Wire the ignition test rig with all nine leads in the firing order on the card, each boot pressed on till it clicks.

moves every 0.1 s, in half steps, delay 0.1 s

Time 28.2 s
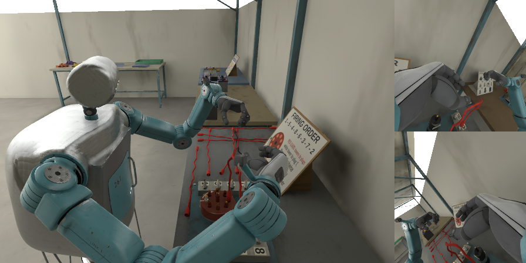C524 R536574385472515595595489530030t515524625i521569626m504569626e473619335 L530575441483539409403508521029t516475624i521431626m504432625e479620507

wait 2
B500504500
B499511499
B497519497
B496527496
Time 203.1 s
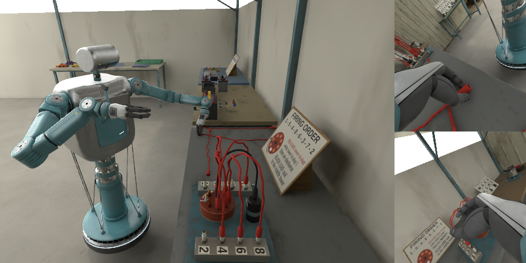C524 R447575474590516541542493410029t515525624i521569625m504569625e339607450 L502671627501600500530500595012t515468624i521441625m504440625e446616669

hold
Lm500508497
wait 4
L499500499
L497482497
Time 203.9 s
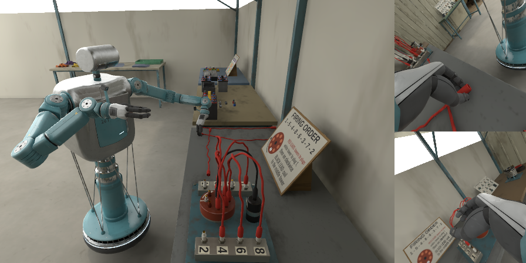C524 R448575474590516541542493410029t515525624i521569625m504569625e339607450 L502671627500600500530500595012t515468624i521441625m504440625e446616669

L494462494
L478452485500494500500
L457452470500488500500
L441456452500480500500
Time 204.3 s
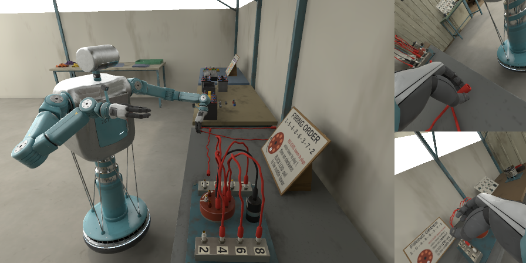C524 R448575474590516541542493410029t515525624i521569625m504569625e339607450 L497663624501600500526499597012t515468624i521441625m504440625e443611675

L430464437499476501500
L427480423499474501500
L431492416499472501500
L441498411497470500500
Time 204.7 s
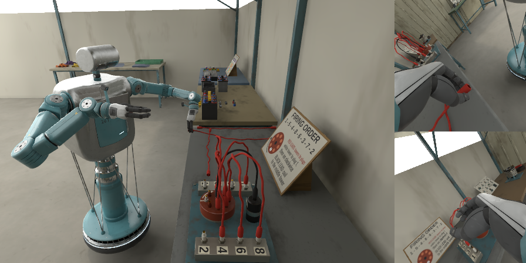C524 R448575474590516541542493410029t515525624i521569625m504569625e338607450 L483658609500600501507499600012t515468624i521441625m504440625e437607681

L448498407497470500500
L456500401497468500500
L465500398497468500500
L476500395497466500500
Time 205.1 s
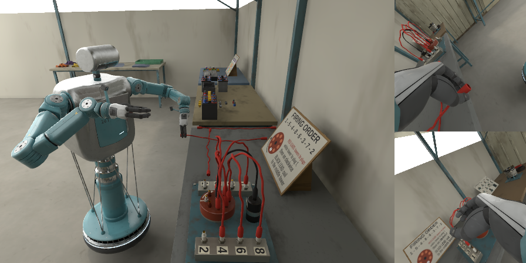C524 R448575474590516541542493410029t515525624i521569625m504569625e339607450 L473658589500600501485499599012t515468624i521441625m504440625e441610677

L483498390499466499500
L491498390500466500500
L497498390500466500500
L504498391499466499500
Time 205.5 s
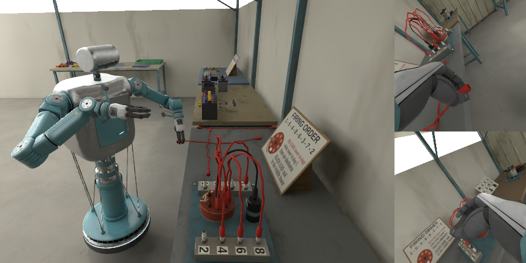C524 R448575474590516541542493410029t515525624i521569625m504569625e339607450 L471658566499600501461499592012t515468624i521441625m504440625e447629656

L507498391499466499500
L514498392499466499500
L518500393500466500500
L523500395501466499500
